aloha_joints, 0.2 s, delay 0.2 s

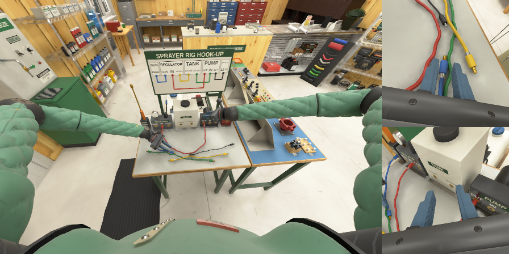R joints 87 50 -118 110 10 -13 -107, 789 -121 230, 54 64 -54, 77 -64 0, 34. L joints 80 43 -128 95 -22 38 -116, 636 145 50, -27 -75 -60, -94 33 0, 23. Torso joints 927. Base. Head -1 48. Camera 145 -2 834, 66 -2 -75, -2 -100 0
[1.392, 0.758, -2.230, 1.655, -0.392, 0.655, -2.026, 0.20, 1.516, 0.869, -2.063, 1.924, 0.174, -0.236, -1.862, 0.31, 0.927, 0.000, 0.000, 0.000, -0.023, 0.837]

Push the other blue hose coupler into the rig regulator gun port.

[1.337, 0.725, -2.210, 1.613, -0.400, 0.653, -2.046, 0.20, 1.516, 0.870, -2.063, 1.925, 0.174, -0.236, -1.862, 0.31, 0.927, 0.000, 0.000, 0.000, -0.023, 0.836]
